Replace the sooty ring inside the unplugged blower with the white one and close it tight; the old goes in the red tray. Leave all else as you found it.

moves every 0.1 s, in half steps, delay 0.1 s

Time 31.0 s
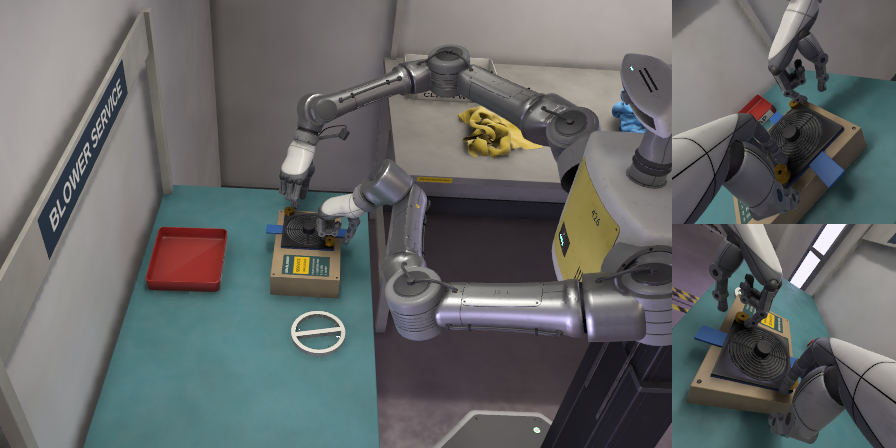C540 R490767584500600500460500408015t515527634i517569634m506547580r489543571e580692621 L514767548500600500597500476020t515473634i516419636m507453580r489456571e548719451

R482494499i499506501 L511498477i500504499
R480498495i499507502 L515498481i501506499
R481500488i499508502 L518498487i502507499
R485500480i499509501 L520498491i502507499e498498496
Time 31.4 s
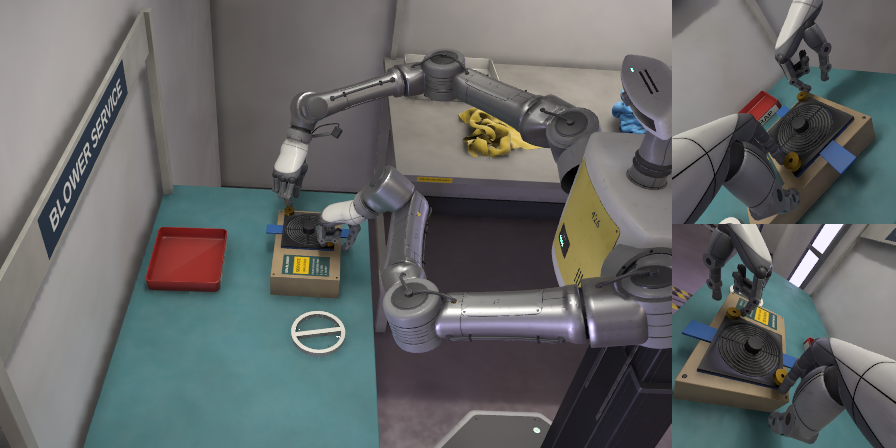C540 R486767584500600500460500408015t515527634i517570635m506547580r489543571e577694618 L515767543500600500597500476020t515473634i515420636m507453580r489456571e547721447

R494498483i499510501 L517498494i502508499
Ri499510501 Li502509499
Ri499508501 Li501508499
Li501507499
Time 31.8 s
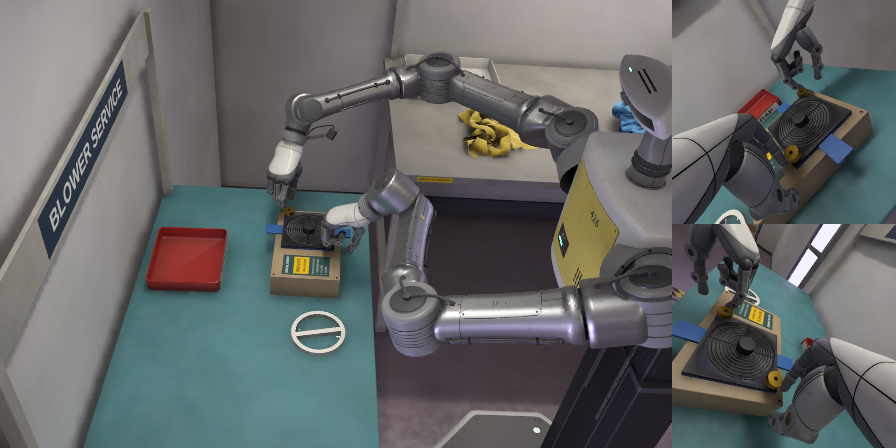C540 R484767582500600500460500408018t515527634i516576635m506547580r489543571e575694617 L517767542500600500597500477018t515473634i516425635m507453580r489456571e547720446

Ri499503501
Li501504500
Ri500499500
R503498491i501498500 L507498501i500502500
